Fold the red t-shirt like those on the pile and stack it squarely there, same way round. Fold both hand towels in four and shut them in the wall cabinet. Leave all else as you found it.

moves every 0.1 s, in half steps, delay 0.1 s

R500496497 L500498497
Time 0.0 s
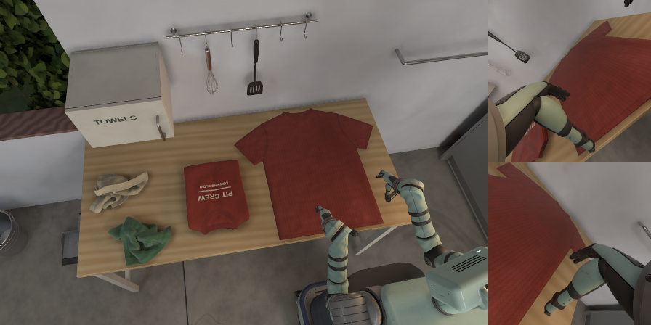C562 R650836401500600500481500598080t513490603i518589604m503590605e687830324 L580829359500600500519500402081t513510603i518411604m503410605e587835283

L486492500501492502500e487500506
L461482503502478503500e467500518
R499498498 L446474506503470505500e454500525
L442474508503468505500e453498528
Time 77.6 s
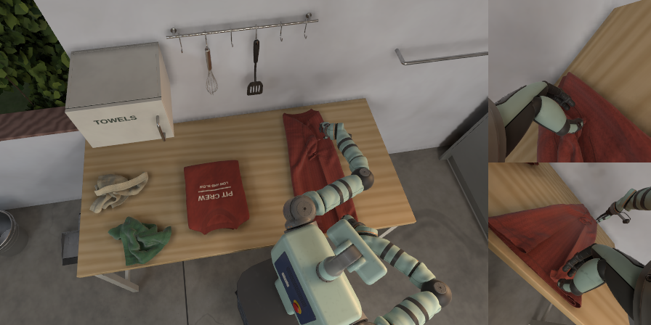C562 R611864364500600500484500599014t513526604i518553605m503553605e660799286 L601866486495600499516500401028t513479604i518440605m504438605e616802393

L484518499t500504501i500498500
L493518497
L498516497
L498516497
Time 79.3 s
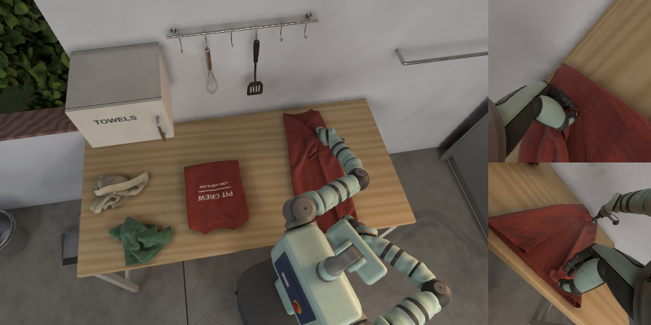C562 R611864364500600500484500599014t513526604i518553605m503553605e660799286 L597876486500600500516500401000t514462600i517450603m504450602e614808395

Lt502489495i500512496m500503500
Lt501490496m500503500
Lt502486494i500514495m500505499
Lt502483491i500516493m500506498
Lt503480489i500519492m500507497
Lt503478487i499521491m500508497
Lt503477486i500521490
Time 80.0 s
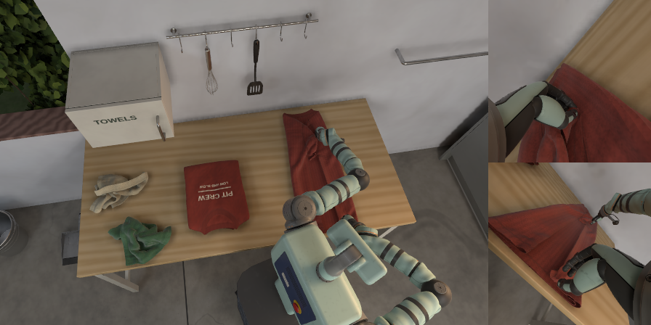C562 R611864364500600500484500599014t513526604i518553605m503553605e660799286 L597876486500600500516500401000t513461601i516450604m503453603e614808395

Lt504476486i501522490
Lt504475485i499522489m501508496
hold
L498494497i499523489
L496484498m501509496
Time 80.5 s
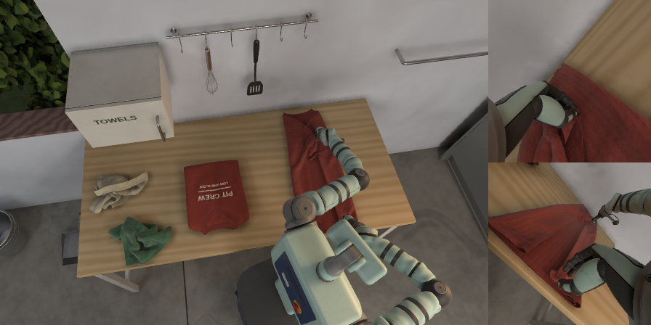C562 R611864364500600500484500599014t513526604i518553605m503553605e660799286 L597876486500600500516500401000t514460601i518451605m503454603e614808395

L496474498
L496470498t503475484i498523488
L493468497
L493470497t503474484
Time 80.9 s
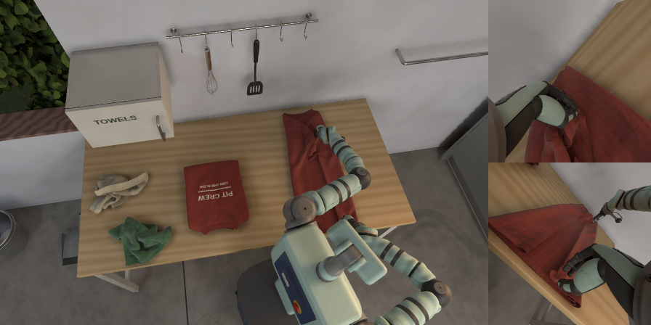C562 R611864364500600500484500599014t513526604i518553605m503553605e660799286 L596871486500600500516500401000t514460601i518452605m504455604e614804395

L494470499
L494468499m500509495
L493470497
L496480498
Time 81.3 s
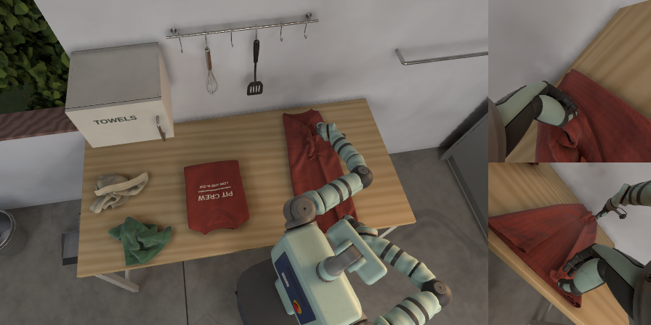C562 R611864364500600500484500599014t513526604i518553605m503553605e660799286 L595865486500600500516500401000t514460601i518452605m503455604e615801395

hold
Li498524487
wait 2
L493482497
L486468498e500476503
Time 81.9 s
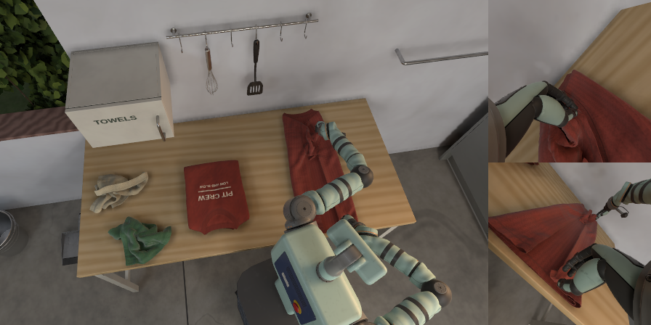C562 R611864364500600500484500599014t513526604i518553605m503553605e660799286 L595864486500600500516500401000t514460601i518452605m503455604e615799395

L483462497
L483460497
L483462497
L486462498
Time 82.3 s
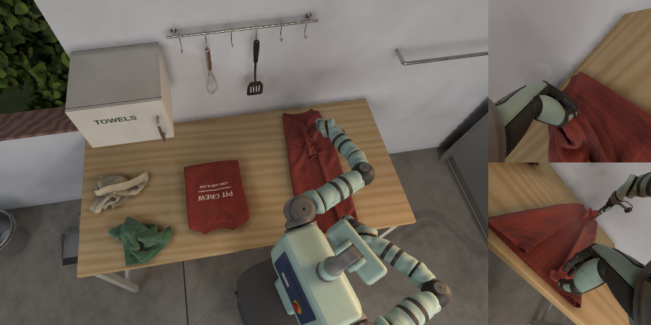C562 R611864364500600500484500599014t513526604i518553605m503553605e660799286 L592856486500600500516500401000t514460601i518452605m503455604e615793396

L486462498
L482462498
L475462496
L469462495
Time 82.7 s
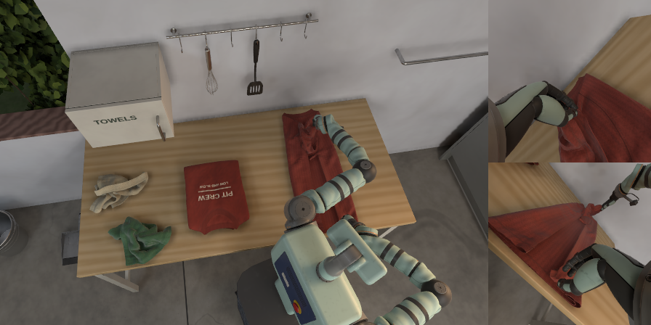C562 R611864364500600500484500599014t513526604i518553605m503553605e660799286 L589849487500600500516500401000t514460601i518452605m503455604e614789396

L465462495
L465462495
L465462495
L463462496
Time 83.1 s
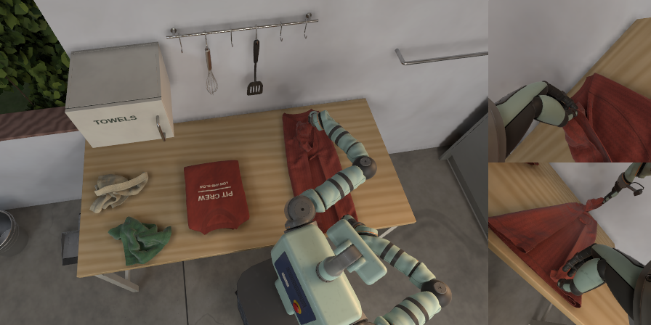C562 R611864364500600500484500599014t513526604i518553605m503553605e660799286 L581841486500600500516500401000t514460601i518452605m503455604e613783398

L465462495
L465464495
L461472493
L458478493
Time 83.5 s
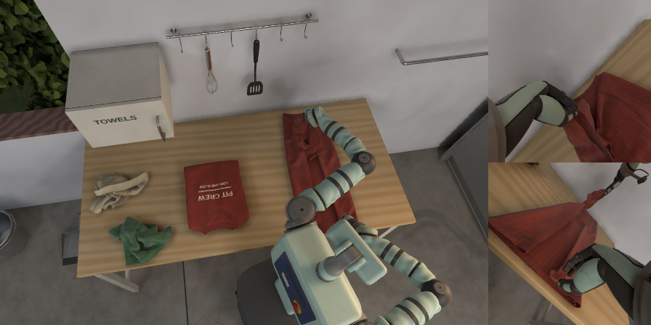C562 R611864364500600500484500599014t513526604i518553605m503553605e660799286 L574834486500600500516500401000t514460601i518452605m503455604e610779400

L457482494
L458482493
L457482491e483480514
L455482492e483482514
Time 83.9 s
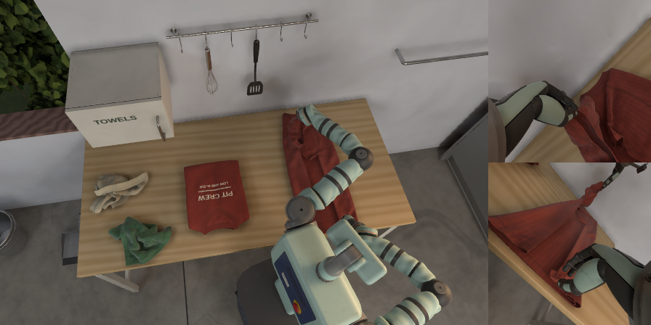C562 R611864364500600500484500599014t513526604i518553605m503553605e660799286 L565831485500600500516500401000t514460601i518452605m503455604e608776403

L455482492
L458484493
L461494493
L460502491
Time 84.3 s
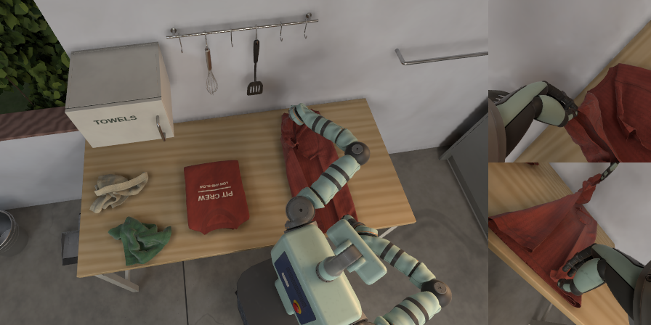C562 R611864364500600500484500599014t513526604i518553605m503553605e661799286 L556828484500600500516500401000t514460601i518452605m503455604e604773406

L462506490
L463508492
L464508491
L464508491
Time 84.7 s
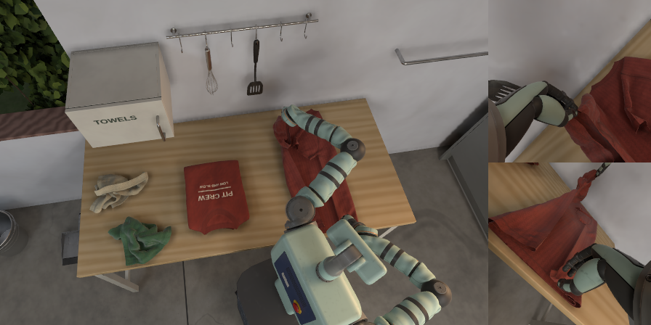C562 R611864364500600500484500599014t513526604i518553605m503553605e661799286 L548830483500600500516500401000t514460601i518452605m503455604e600773410

L463506492
L463508492
L467516491
L472522491
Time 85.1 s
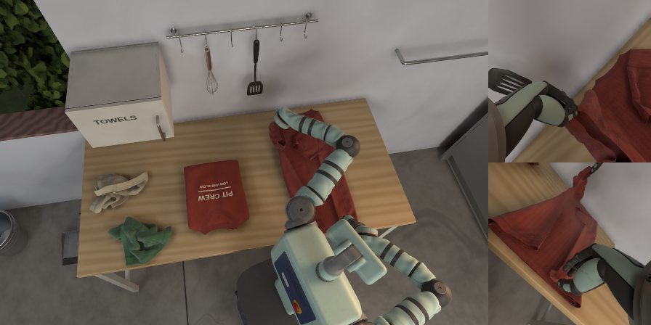C562 R611864364500600500484500599014t513526604i518553605m503553605e661799286 L540833481500600500516500401000t514460601i518452605m503455604e596774414

L473524492
L474526494
L473526492
L475524493
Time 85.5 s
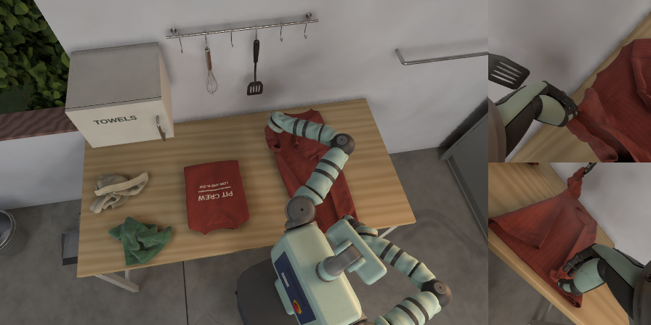C562 R611864364500600500484500599014t513526604i518553605m503553605e661799286 L533840480500600500516500401000t514460601i518452605m503455604e592777418

L484514494
L493502497
hold
hold
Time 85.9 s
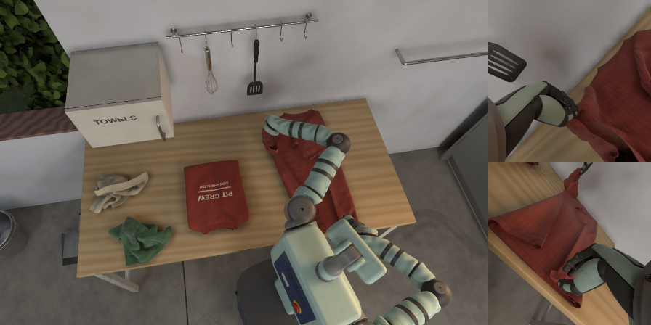C562 R611864364500600500484500599014t513526604i518553605m503553605e661799286 L530843480500600500516500401000t514460601i518452605m503455604e590779419

hold
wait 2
L505494497501500502500
L532488500500500510500
L563480503497500517500
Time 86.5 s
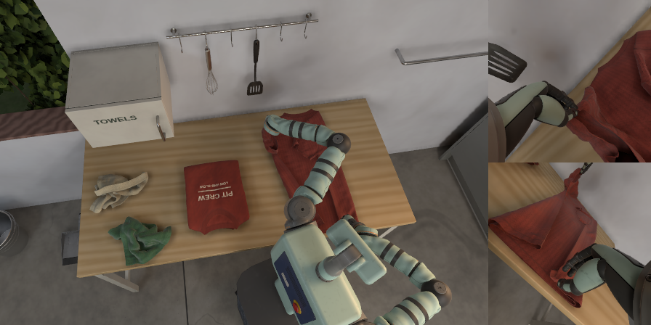C562 R611864364500600500484500599014t513526604i518553605m503553605e661799286 L531843480499600500516500401000t514460601i518452605m503455604e591779419

L576476504496500522500
L576478504496500522500
L569490505496504522500
L562502505496506522500m501509495
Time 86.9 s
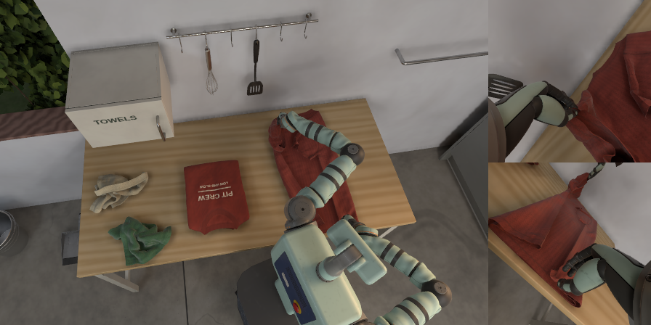C562 R612864364500600500484500599014t513526604i518553605m503553605e661799286 L546839481484599497516500401000t514460601i518452605m503455604e604783409

L561508504493508522500
L561508504493508522500e526530467
L561506504495508521500i498524488
L564510504495508521500
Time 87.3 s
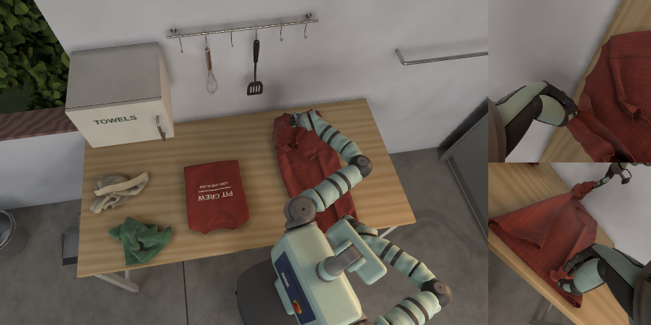C562 R611864364500600500484500599014t513526604i518553605m503553605e660799286 L559841482467594494511498401000t514460601i518452605m503455604e612790400

L567524505493508522500
L572540506490510521500t504474483i498524487m501509495
L574546505490510521500
L571546504492510520500
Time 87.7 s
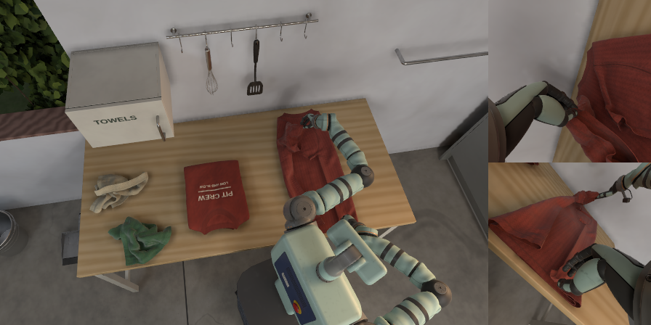C562 R611864364500600500484500599014t513526604i518553605m503553605e660799286 L576848484450586491504493400000t514460602i518452605m504456603e615803394

L553546502495506513500
L533544502499502508500
L524544500499500506500
L523544501499500506500
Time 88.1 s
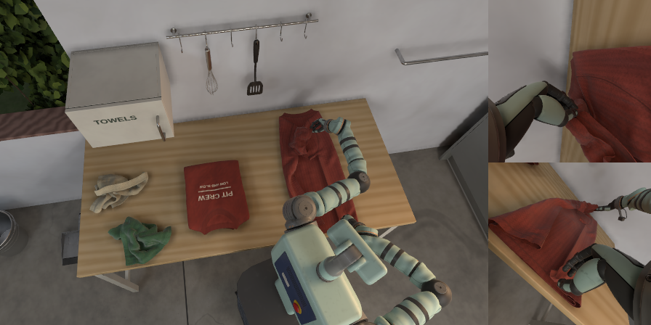C562 R611864364500600500484500599014t513526604i518553605m503553605e660799286 L586857485441580491502490401000t514460602i518452605m504456603e614811393

L523544501500500507500
L522542500499500506500
L513524498500500503500
L503504498
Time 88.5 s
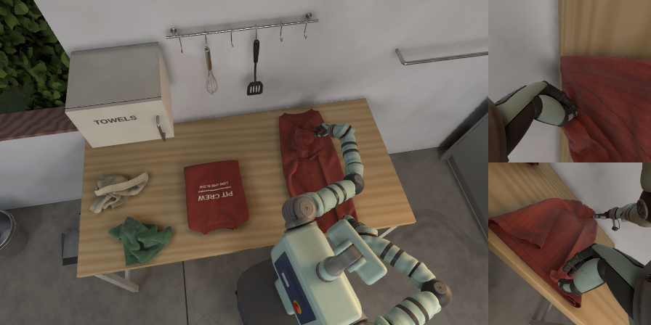C562 R611864364500600500484500599014t513526604i518553605m503553605e660799286 L591868486437577489503489401000t514460602i518452605m504456603e611819395

L498496497
hold
hold
hold
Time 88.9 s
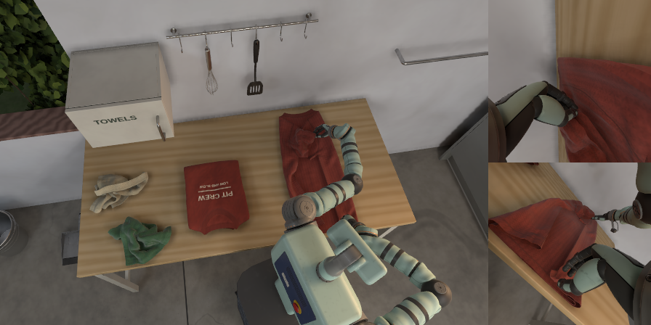C562 R611864364500600500484500599014t513526604i518553605m503553605e660799286 L592869486437577490503489401000t514460602i518452605m504456603e611819395

L499494498
hold
L499494498
hold
hold
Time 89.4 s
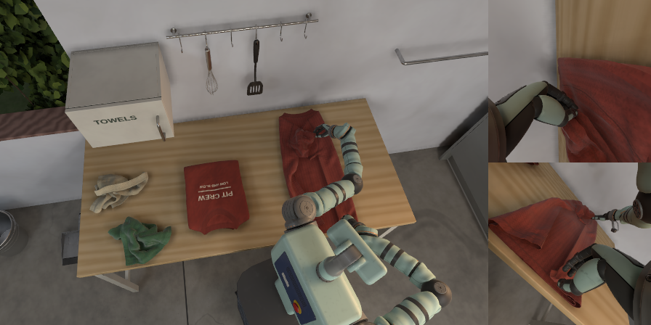C562 R611864364500600500484500599014t513526604i518553605m503553605e660799286 L592869486437577490503489401000t514460602i518452605m504456603e610819395

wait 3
R479500508i500499500 L502496499
R459504519t501505499i500496499m500498500 L506496501
R451506524t500501500i500499500m500499500 L505496504
R452506526t501505499i500496499m500498499 L507496503
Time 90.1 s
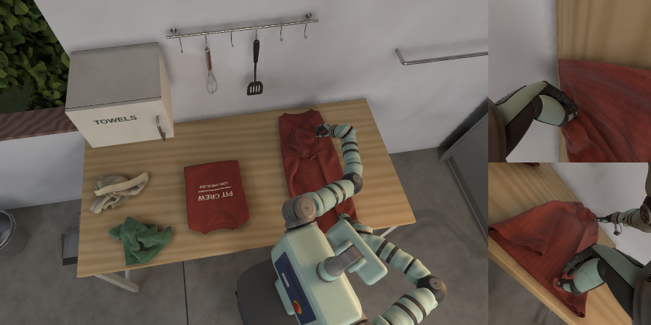C562 R606865367500600500484500599011t513528604i518551605m503552605e658801290 L593869486437577490503489401000t514460602i518452605m504456603e610819396

R454506525t501512496i499492497m500496498 L506496501
R454506522t500499500i500499500m500500501 L506496501
R453506523t500503499i500497499m500498500 L506496501
R453506523t499494503i501504502m500500501 L506496501
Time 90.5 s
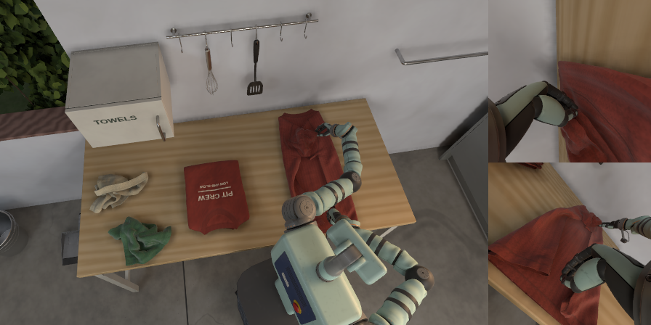C562 R594868374500600500484500599004t513532603i517547604m503550605e649804301 L594869488437577490503489401000t514460602i518452605m504456603e609818397

R453506523t500500501i501500500 L507498503
R457506522t501510497i500494498m500496499e463506531 L507498503
R473508514t500499500i500502500m500501500
R490512502i500503501m500501500
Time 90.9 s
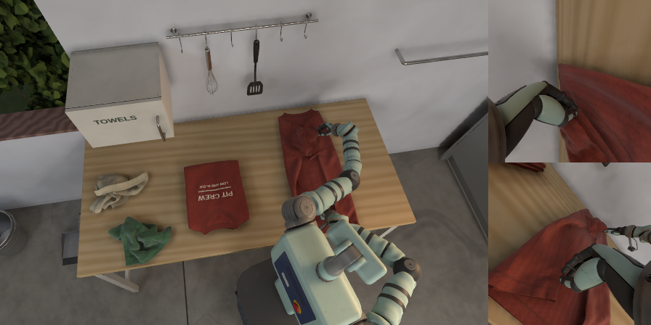C562 R586870379500600499484500599000t513535602i518545604m503548604e642806307 L596869489437577490503489401000t514460602i518452605m504456603e608818399

R496514498m500502501
R499512498t500496501
R499512498t500498501
R497514500
